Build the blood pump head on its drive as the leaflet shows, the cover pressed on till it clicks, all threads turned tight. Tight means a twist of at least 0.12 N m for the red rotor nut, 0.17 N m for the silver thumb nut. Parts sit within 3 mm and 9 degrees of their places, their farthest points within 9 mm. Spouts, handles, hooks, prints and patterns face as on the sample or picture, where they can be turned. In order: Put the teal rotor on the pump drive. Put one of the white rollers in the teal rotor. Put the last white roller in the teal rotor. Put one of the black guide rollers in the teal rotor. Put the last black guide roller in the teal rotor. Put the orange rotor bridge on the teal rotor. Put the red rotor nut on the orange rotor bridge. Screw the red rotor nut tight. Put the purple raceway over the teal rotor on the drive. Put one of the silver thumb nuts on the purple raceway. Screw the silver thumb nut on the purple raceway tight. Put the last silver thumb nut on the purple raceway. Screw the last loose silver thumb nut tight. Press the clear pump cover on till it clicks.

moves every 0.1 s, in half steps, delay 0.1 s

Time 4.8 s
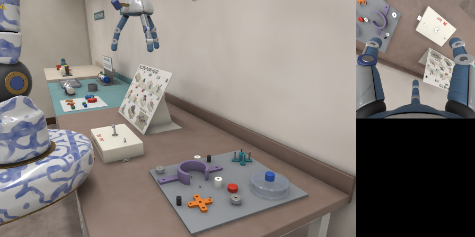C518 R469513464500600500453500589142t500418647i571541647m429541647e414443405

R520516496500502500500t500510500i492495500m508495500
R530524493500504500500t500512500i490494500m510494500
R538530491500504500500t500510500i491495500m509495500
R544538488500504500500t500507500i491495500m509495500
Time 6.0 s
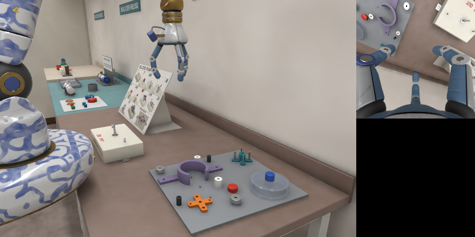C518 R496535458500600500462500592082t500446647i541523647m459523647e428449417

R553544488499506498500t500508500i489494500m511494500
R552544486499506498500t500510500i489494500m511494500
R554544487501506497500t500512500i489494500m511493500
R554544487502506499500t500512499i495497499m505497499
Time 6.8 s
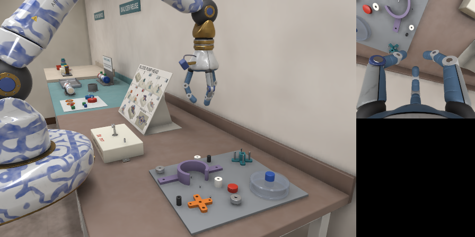C518 R518554452499600500469500595038t500471647i523513647m477513647e447460425

R553544485500506500500t500502500
R553544485502506499500t500509498i492496497m508496497
R554544487501506497500t500500501i501501501m499501501
R554544487499506498500t500501500i499499500m501499500e541550510
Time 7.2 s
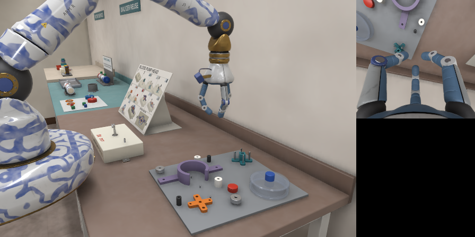C518 R529563450499600500474500597026t500476645i517510645m483510645e456469426

R554544487500506500500t500499502i505503502m495503502e543554509
R553546488
R553544488501504497500
R548548488501506497500
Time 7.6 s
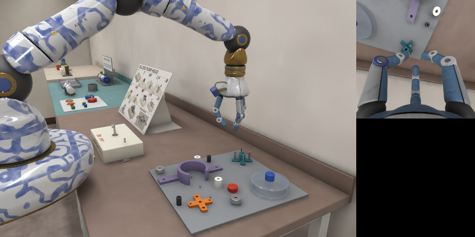C518 R541573447499600500477500597032t500475647i521512646m479512646e466480428

R545550490500506500500
R530548493500504500500
R518546495501504497500
R506534499
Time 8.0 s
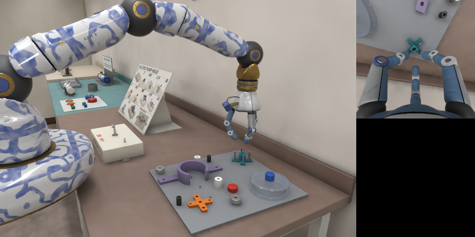C518 R549583445499600500481500598033t500475647i521512646m479512647e474493426

R502524499
R502514499
hold
hold
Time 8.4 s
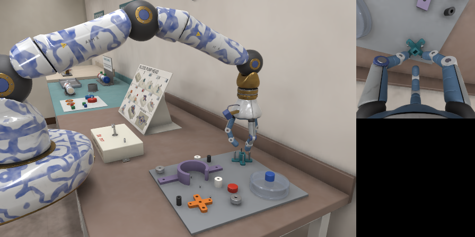C518 R549588445500600500482500598033t500475647i521512646m479512647e475496427

hold
R496514497500502500500
R494530497
R496536497
R499534498
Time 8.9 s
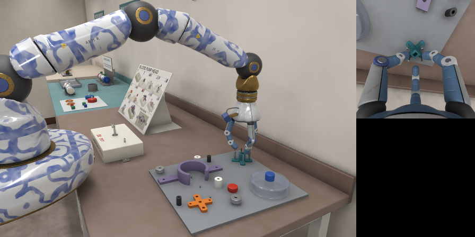C518 R549591444500600500483500598033t500475647i521512646m479512647e476496427

R500528500
R500518500
R500510500
hold
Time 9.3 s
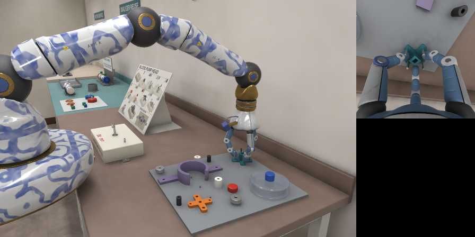C518 R549596444500600500483500598033t500475647i521512646m479512647e477500427

hold
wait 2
Rt500504500i498499500m502499500
Rt500506500i496498500m504498500
Rt500506500
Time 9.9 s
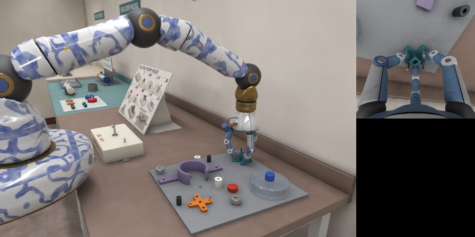C518 R549597444500600500483500598032t500476647i521512647m479512647e477500427

Rt500506500i496497500m504498500
Rt500506499i496497500m504497500
Rt500501499i500499500m504497500
Rm504497500
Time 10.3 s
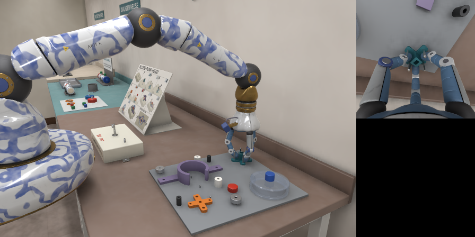C518 R549597444500600500483500598023t500482648i518511647m483510647e477500427

Rm505498500
Rm505498500
Rt500503499i496497499m502499499
Rt500506497i491495496m506497496
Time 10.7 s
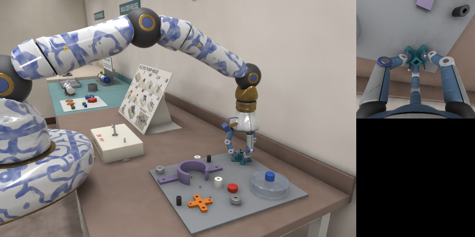C518 R549597444500600500483500598021t500481647i519511647m487507647e477500427

Rt500510496i487493494m509495494
R500496500m510494494
R498484501t500506498i492495496m507496496
R492472502500502500500
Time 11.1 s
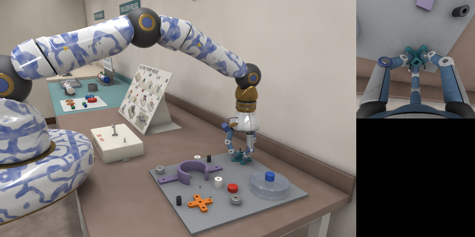C518 R549597444500600500483500598018t500483646i517510647m488507646e477500427

R466466509500510500500
R437466517500518500500
R413470528500524500500
R403474531498526501500t500506497i490495496m508496496e434430533
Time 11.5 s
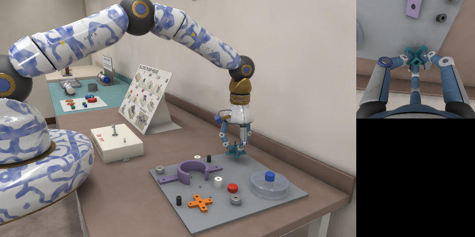C518 R542591446500600500489500599018t500483646i517510647m487507646e472490429

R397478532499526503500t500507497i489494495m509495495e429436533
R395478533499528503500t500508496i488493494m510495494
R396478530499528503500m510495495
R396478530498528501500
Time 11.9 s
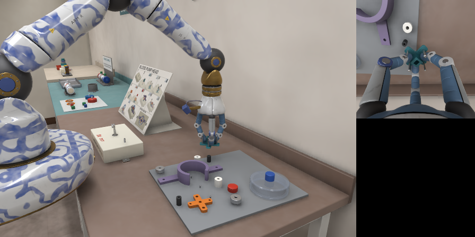C518 R521586453500600500509500600018t500483646i517510647m487507646e457476435

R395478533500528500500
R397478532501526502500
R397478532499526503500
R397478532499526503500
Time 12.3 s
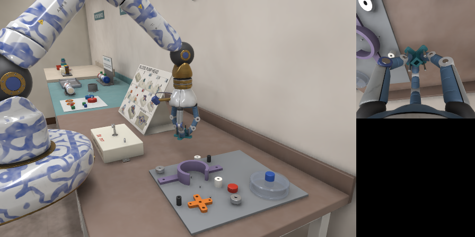C518 R499581460501600501528499596018t500483646i517510647m488507646e441465437

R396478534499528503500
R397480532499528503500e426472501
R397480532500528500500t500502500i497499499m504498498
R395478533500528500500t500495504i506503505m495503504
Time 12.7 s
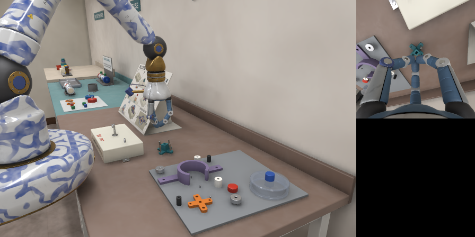C518 R477577467500600500547500588001t500490643i508504642m495503642e426458437

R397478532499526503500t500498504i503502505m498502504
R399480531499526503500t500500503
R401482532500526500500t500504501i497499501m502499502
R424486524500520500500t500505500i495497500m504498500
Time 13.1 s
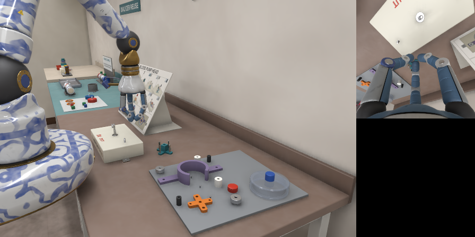C518 R456573473500600500563500578007t500488647i512507647m492505646e412453435

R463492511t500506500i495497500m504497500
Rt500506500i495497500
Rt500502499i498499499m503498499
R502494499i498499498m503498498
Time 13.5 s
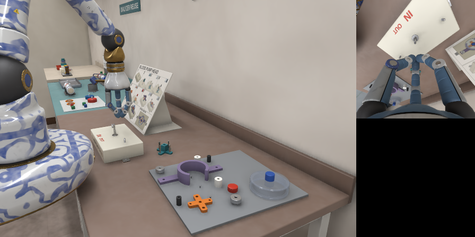C518 R446571477500600500570500572000t500492648i508505648m494504648e406452433

R510482497500498500500t500495499i503502499m497501499
R529482494500492500500t500487499i510506499m488506499
R557504488500482500500t500484499i513508499m485509499
R579528483500474500500i511506500
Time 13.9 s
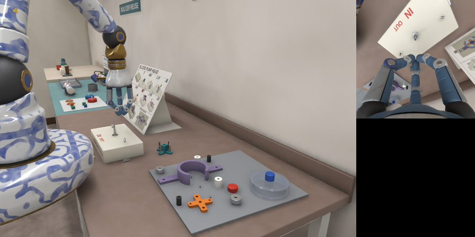C518 R448568476500600500568500573007t500488647i510506647m491505647e407451431

R591542479500470500500
R592546477500468500500
R590546478500470500500
R589544480500470500500i501501500
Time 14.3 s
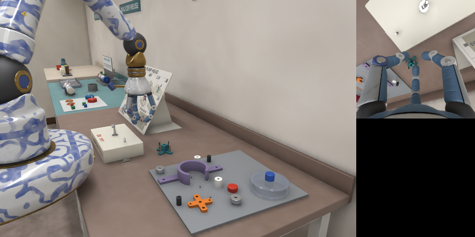C518 R466576472500600500552500586032t500475646i521512646m479512646e419456437

R585544480500470500500
R570542483502474499500
R546538489501482497500
R526530493501490497500
